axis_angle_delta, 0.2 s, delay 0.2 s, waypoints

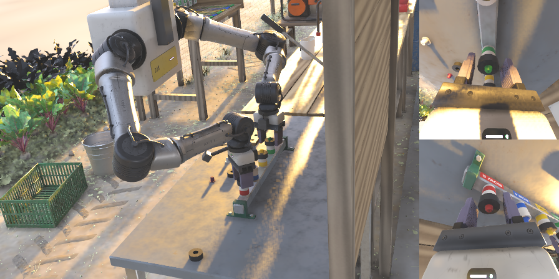R 417 -257 103, 0 0 -100, -60 80 0, 51. L 434 27 103, -1 0 -100, 97 -26 -1, 51. Camera 855 -1532 837, -35 85 -40, 94 33 -12

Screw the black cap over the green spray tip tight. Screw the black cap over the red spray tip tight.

right position: -0.1 -0.1 0.0; rotation: 0.00 0.00 1.00 52.7
left position: -0.1 0.0 0.0; rotation: 0.01 0.00 1.00 53.1
